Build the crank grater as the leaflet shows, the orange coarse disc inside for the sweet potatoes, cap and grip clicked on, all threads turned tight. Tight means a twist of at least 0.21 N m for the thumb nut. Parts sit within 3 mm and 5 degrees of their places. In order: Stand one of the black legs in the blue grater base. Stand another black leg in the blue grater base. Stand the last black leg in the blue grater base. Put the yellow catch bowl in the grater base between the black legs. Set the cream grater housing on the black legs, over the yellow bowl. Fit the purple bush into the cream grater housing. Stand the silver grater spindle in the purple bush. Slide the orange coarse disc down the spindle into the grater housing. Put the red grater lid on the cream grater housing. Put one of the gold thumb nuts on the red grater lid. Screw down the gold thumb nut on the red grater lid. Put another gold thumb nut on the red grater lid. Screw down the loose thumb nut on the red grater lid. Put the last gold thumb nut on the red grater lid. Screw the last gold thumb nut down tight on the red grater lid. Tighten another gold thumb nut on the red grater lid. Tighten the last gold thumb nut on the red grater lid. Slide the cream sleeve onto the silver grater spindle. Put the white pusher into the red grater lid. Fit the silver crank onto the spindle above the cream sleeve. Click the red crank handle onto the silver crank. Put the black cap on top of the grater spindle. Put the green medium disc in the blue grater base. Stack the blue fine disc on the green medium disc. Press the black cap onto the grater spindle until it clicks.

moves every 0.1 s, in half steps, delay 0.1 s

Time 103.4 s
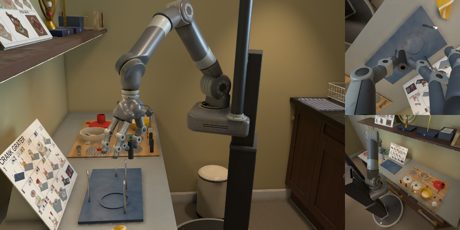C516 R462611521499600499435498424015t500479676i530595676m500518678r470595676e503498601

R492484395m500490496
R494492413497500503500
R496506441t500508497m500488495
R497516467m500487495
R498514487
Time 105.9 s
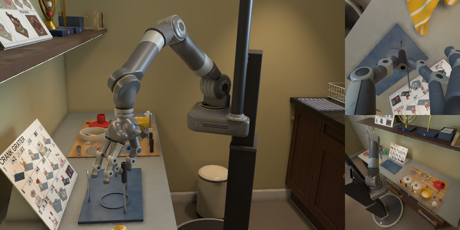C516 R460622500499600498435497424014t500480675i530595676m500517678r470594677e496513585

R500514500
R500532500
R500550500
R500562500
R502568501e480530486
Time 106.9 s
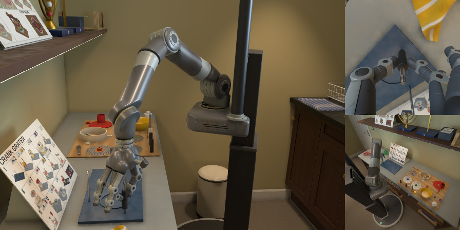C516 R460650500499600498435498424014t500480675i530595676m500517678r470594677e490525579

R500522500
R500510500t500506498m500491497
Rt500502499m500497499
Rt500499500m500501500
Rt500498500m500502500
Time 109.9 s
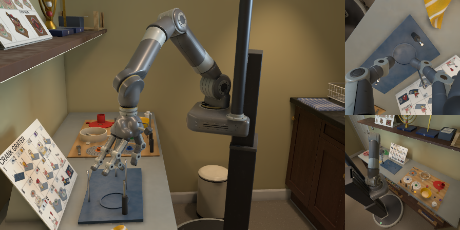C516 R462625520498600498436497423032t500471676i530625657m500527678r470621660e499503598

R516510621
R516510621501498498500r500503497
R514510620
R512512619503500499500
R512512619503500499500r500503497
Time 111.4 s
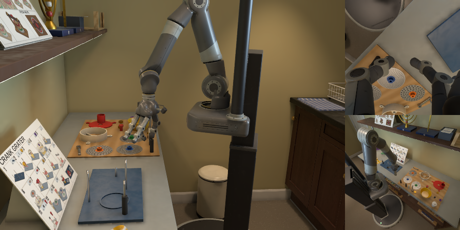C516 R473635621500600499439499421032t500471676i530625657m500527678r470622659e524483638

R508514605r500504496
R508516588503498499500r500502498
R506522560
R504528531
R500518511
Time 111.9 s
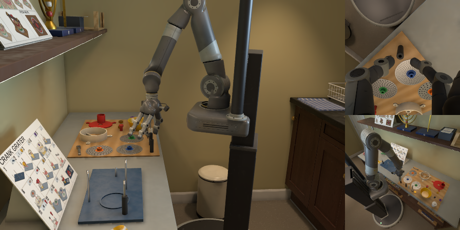C516 R475641642500600499440500420032t500471676i530625657m500527678r470625656e521485646

hold
hold
hold
hold
R500518500
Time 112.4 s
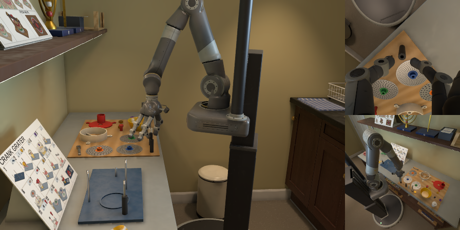C516 R475642642500600500440500420032t500471676i530625657m500527678r470625657e520485646

R500536500
R497548501
R497548501
R500536500
R500518500
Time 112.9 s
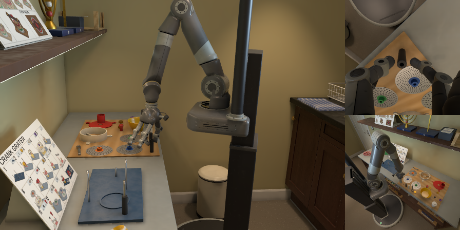C516 R474653642501600500439500420032t500471676i530625657m500527678r470625657e507491647

R502506501
hold
hold
Rt500504500m500496500
Rt500505500m500495500
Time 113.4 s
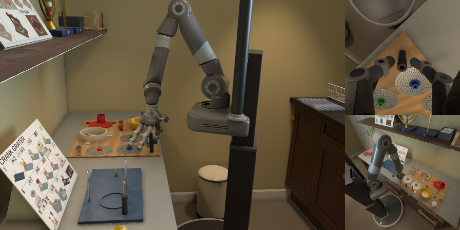C516 R475654642500600500439500420031t500472676i530625657m500526678r470625657e506491647

Rm500495500
Rt500505500m500495500
Rt500505500m500495500
Rt500501500m500499500
Rt500506498i500499501m500491497r500497502
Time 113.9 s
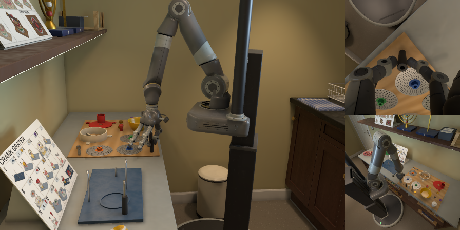C516 R475654642500600500439500420018t500478676i530625657m500520678r470625657e506491647

Rt500513495i500495504m500479491r500493506
Rt500518492i500492507m500472487r500493506
R500492500t500517493i500493506m500475488r500492506
R500484500t500516494i500492506m500476489r500492506
R500474500i500491506r500492506
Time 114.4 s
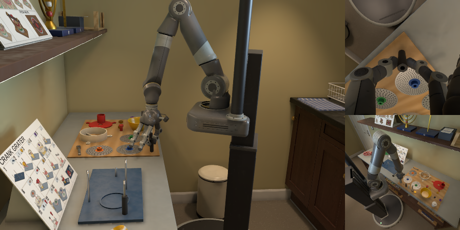C516 R475652642500600500439500420014t500480675i530616665m500517677r470615665e508490647

R500468500i500493505m500477490r500492505
R500474500t500515494i500492505r500492505
R500484500i500492505m500478490r500492505
Rt500514495i500494503r500492505
R500498500i500495502m500478491r500492504
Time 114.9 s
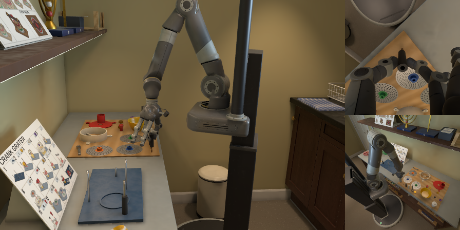C516 R474646642500600500439500420014t500480675i530603673m500517677r470602673e514487647

Ri500496502r500495502
Ri500495502m500479491r500497501
R499498497t500513495i500495502r500497501
R494494483t500512496i500496502m500480492
R488490464i500497501m500481492
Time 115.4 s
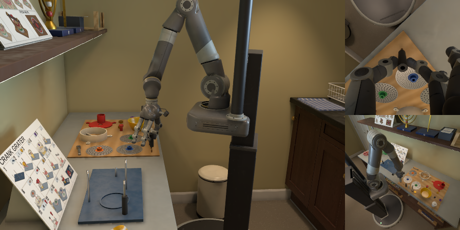C516 R474646640500600500440500420014t500480675i530596676m500517677r470595676e515487646

R480486439499498502500
R472480419t500512496
R465476404500498500500t500511496m500482493e493500474
R462474395498496499500m500483493e486504474
R459474391t500510496e484506469
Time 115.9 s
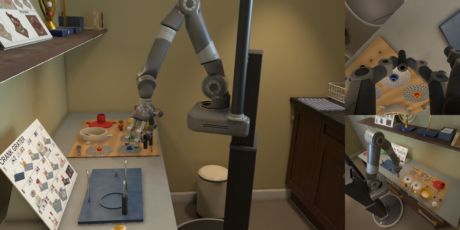C516 R466640617500600500441500419014t500480675i530594676m500517677r470595676e513487638

R459474389497498501500m500484494e480508467
R459472389497496501500
R458472393
R456472392499498502500
R457470391497498501500m500485494
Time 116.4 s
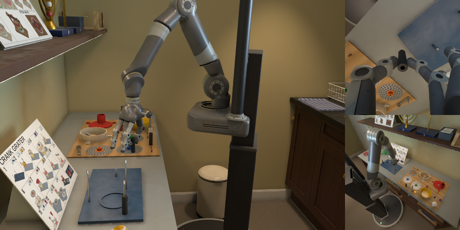C516 R454632587499600499443499418014t500480675i530594676m500517678r470595676e506490628

R457470391497496501500t500509497
R457470395
R458470393499498502500
R457472391497496501500
R456472392
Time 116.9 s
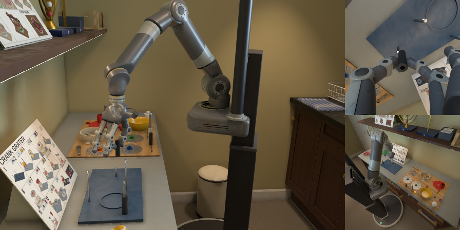C516 R442624556499600499446498416014t500480675i530594676m500517678r470595676e497497617

R456474394497498501500
R454474392499498502500
R454478394499498502500
R456484405
R461488420497498501500
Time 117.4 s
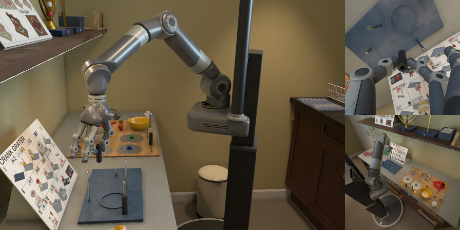C516 R429618527499600499447498415014t500480675i530594676m500517678r470595676e487511600

R471492440
R480498461
R490500481
hold
hold
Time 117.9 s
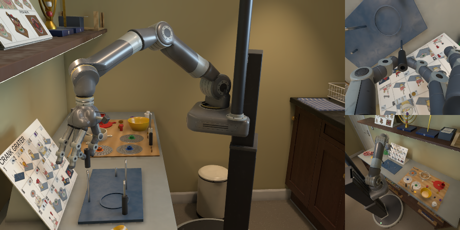C516 R425617517499600498448498415014t500480675i530594676m500517678r470595676e484519593

R499498502499500502500
hold
R500504500
R499508502
R499512502
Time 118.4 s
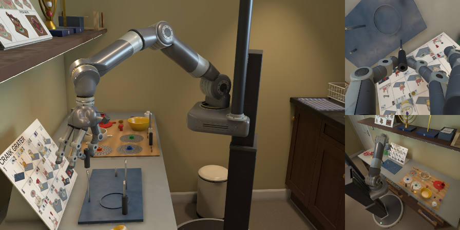C516 R425618517498600498448497415014t500480675i530594676m500517678r470595676e484519593

R499514502
R500514500499500497500
R500510500
R499508502500500500500
R502506501
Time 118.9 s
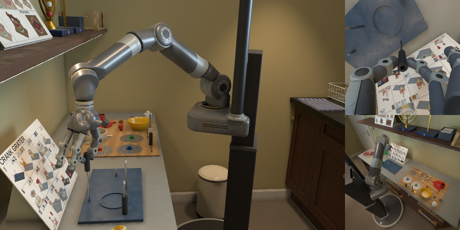C516 R424621517499600497448497415014t500480675i530594676m500517678r470595676e483520593

hold
hold
hold
R499514502
R500530500
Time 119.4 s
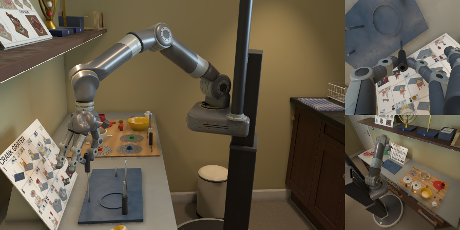C516 R424623517499600497448497415014t500480675i530594676m500517678r470595676e483521592

R500550500
R500562500
R500568500
R500566500
R500566500
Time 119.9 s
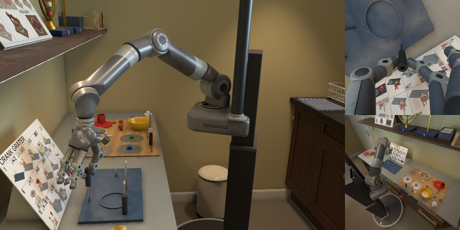C516 R424640517499600498448498415014t500480675i530594676m500517678r470595676e479528590

R500564500
R499552502
R499536502
R500520500
R500510500t500507497m500489496
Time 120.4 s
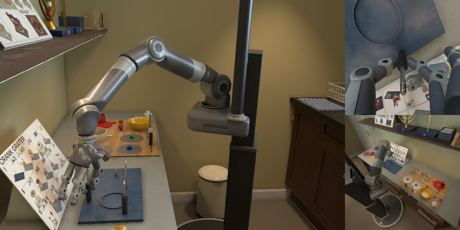C516 R424652517499600497448497415014t500480675i530594676m500517678r470595676e477534588

Rt500502499m500496499
Rt500499500m500501500
Rt500498500m500502500
Rt500497500m500503500
Rt500496500m500504500
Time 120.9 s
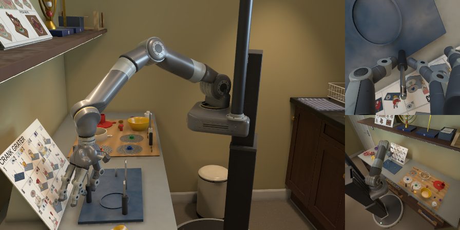C516 R424652517499600497448497415019t500477676i530594676m500520678r470595676e477534588

Rt500495500i500514493m500506500r500514493
Ri500520489r500520489
Rr500520488
Ri500515490r500515489
Ri500512491r500510492
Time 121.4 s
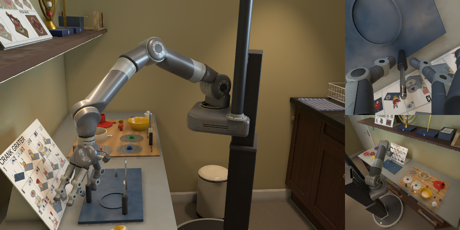C516 R424652517499600497448497415030t500472676i530615665m500526678r470617663e477534588

Ri500509493r500507494
Ri500505496
hold
Ri500501499
R502498501r500501499
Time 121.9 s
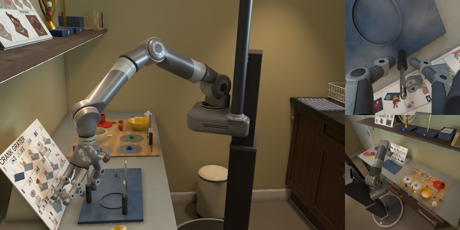C516 R424652517499600497448497415030t500472676i530624657m500526678r470624658e477534588

R502482501
R499460502i500502498
R499438502
R500424500e511466517
R500418500
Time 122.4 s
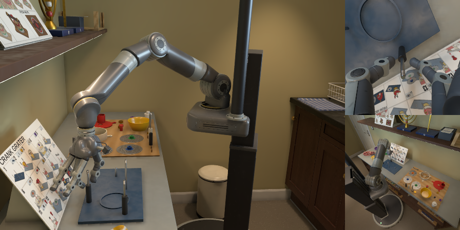C516 R425640517499600497448497415030t500472676i530623659m500526678r470625657e479528591

R499420502
R502434505
R506450513t500499500m500501500
R512472536
R520490563500502500500
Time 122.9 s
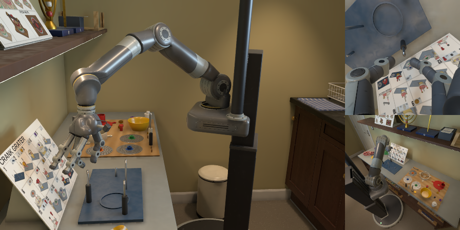C516 R426624521499600497448497415031t500472676i530623659m500526678r470625657e483518596

R527504591500504500500t500499500
R532512605501504498500
R534514612501504498500
R535514615503506499500
R536512617
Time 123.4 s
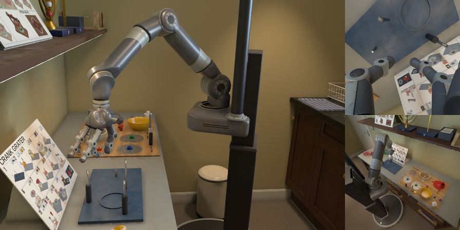C516 R434627550498600497444497417032t500471676i530623659m500527678r470625657e491503613

R537512616503504499500
R535510615501504498500
R535510615501504498500
R537510616503506499500
R537512616
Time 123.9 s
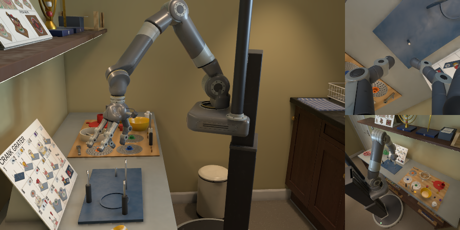C516 R444630582498600498441497420032t500471676i530623659m500527678r470625657e502492628

R537512614501504498500
R535512615501504498500
R535510615503504499500
R537510614503504499500
R537512616503504499500
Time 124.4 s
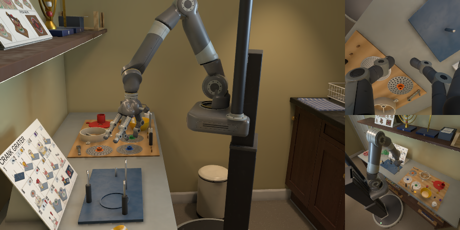C516 R455633614499600498438498422032t500471676i530623659m500527678r470625657e513487639

R537512616503506499500
R537512616
R537510616503504499500
R537508616503506499500
R536508611
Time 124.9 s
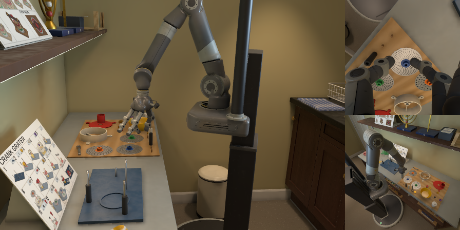C516 R465636647499600499434499425032t500471676i530623659m500527678r470625657e520485648

R534510600501504498500
R527514584
R518520556503502499500
R511526529
R502516511
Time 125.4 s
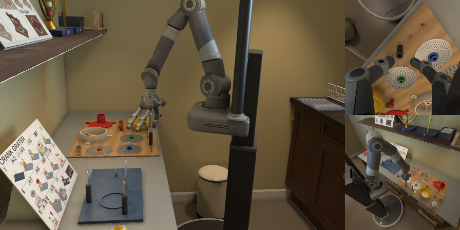C516 R472641666500600499433499426032t500471676i530623659m500527678r470625657e520486656

R499504502
hold
hold
R500518500
R500536500
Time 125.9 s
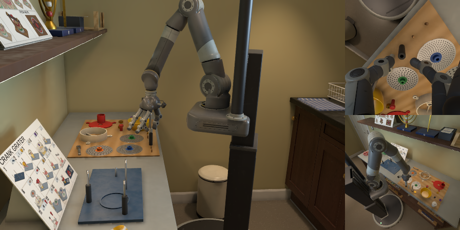C516 R472643667500600500433500426032t500471676i530623659m500527678r470625657e518487657

R500548500
R501550498
R501536498
R500518500
hold
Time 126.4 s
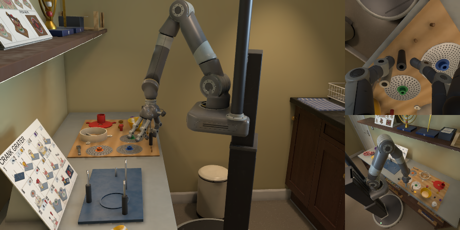C516 R472654667500600500433500426032t500471676i530623659m500527678r470625657e508493661

hold
hold
Rt500505500i500502498m500495500
hold
Rm500495500
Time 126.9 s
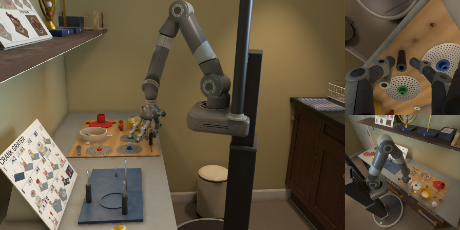C516 R472654667500600500433500426026t500474676i530622659m500523678r470625657e508493661

Rt500504500m500495500
Rt500504500m500495500
Rt500504500m500497500
Rt500505498i500502498m500492497r500498502
Rt500512496i500499501m500480492r500493506
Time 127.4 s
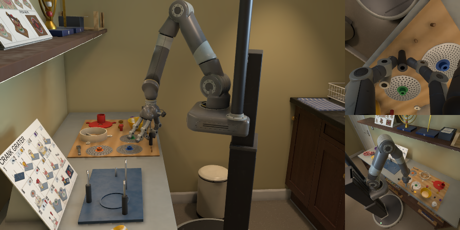C516 R472654667500600500433500426017t500478676i530622660m500518678r470624657e508493661

R500496500t500517493i500494504m500473487r500493506
R500490500t500515494i500492506m500477489r500492506
R500480500i500492506m500478490r500492506
R500470500t500513495i500492505m500480492r500492506
R500470500i500492505m500481492r500492505
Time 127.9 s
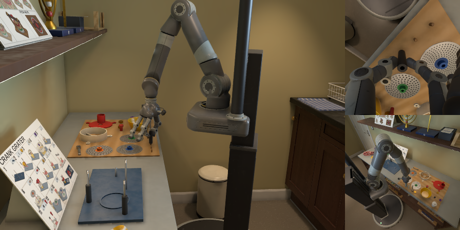C516 R472650667500600500433500426013t500480675i530611668m500516677r470612667e512490659

R502478501i500492505r500492505
R500488500t500512496i500492505m500482493r500492505
Ri500492504r500492505
Rt500511496r500493504
Ri500496502m500483493
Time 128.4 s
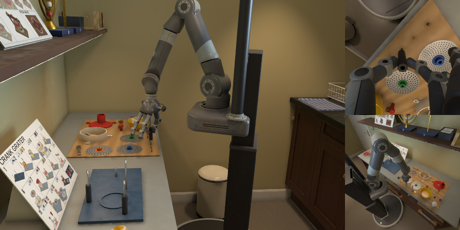C516 R472646667500600500433500426014t500480675i530599675m500517678r470600674e515489658

Rt500510497i500496502m500484494
R500494494t500509497m500485494r500498500
R498480482
R495472460t500509497m500486495r500498501
R491474433m500487495r500498501
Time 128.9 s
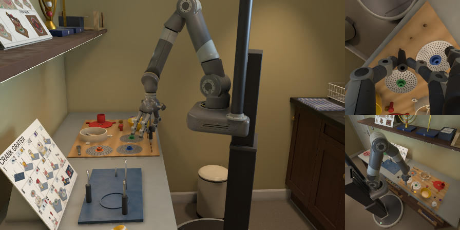C516 R471643662500600500433500426014t500479675i530595676m500517678r470597675e518487655

R488478410t500508497
R485478395
R485474388m500488495
R486474386
R484474388497500501500
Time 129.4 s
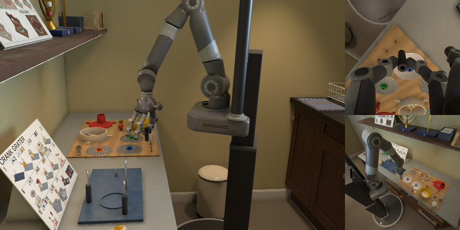C516 R467636634500600501433500426014t500479675i530595676m500517678r470595676e521484642

R484474386
R486474386
R486472386
R484472388497500501500
R485474388496500501500
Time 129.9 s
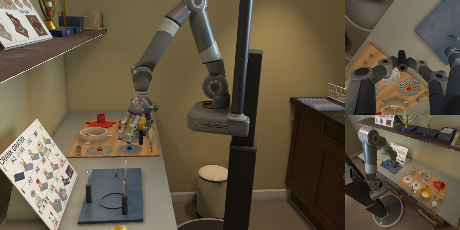C516 R463628602499600500433499426014t500479675i530595676m500517678r470595676e520484633

R486474386
R485474388497500501500
R485472388
R485472388497500501500
R485470388
